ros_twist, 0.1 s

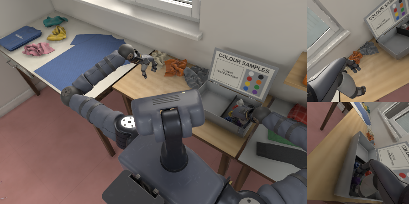R 547 -28 72, 25 -7 -97, 28 96 0, 20, tips 15 27 124, 24 62 126, 6 62 125, -10 43 56, -22 42 51. L 442 460 252, 0 -1 -100, -100 -1 0, 49, tips 15 -15 125, 24 -79 126, 6 -79 126, -10 -40 66, -22 -39 60. Base. Camera -165 -187 1006, 45 49 -75, 64 -76 -11

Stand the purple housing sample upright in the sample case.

right_twist: {linear: {x: -0.007, y: 0.001, z: -0.018}, angular: {x: 0.00, y: 0.00, z: 0.00}}
right_gripper: {position: 0.005}
right_thumb: {thumb_x: 0.000, thumb_y: 0.000, thumb_z: 0.000}
right_index: {index_x: 0.000, index_y: 0.000, index_z: 0.000}
right_middle: {middle_x: 0.000, middle_y: 0.000, middle_z: 0.000}
right_ring: {ring_x: 0.000, ring_y: 0.000, ring_z: 0.000}
right_little: {little_x: 0.000, little_y: 0.000, little_z: 0.000}
left_twist: {linear: {x: 0.000, y: 0.000, z: 0.000}, angular: {x: 0.00, y: 0.00, z: 0.00}}
left_gripper: {position: 0.049}
left_thumb: {thumb_x: 0.000, thumb_y: 0.000, thumb_z: 0.000}
left_index: {index_x: 0.000, index_y: 0.000, index_z: 0.000}
left_middle: {middle_x: 0.000, middle_y: 0.000, middle_z: 0.000}
left_ring: {ring_x: 0.000, ring_y: 0.000, ring_z: 0.000}
left_little: {little_x: 0.000, little_y: 0.000, little_z: 0.000}
cmd_vel: {linear: {x: 0.000, y: 0.000}, angular: {z: 0.00}}
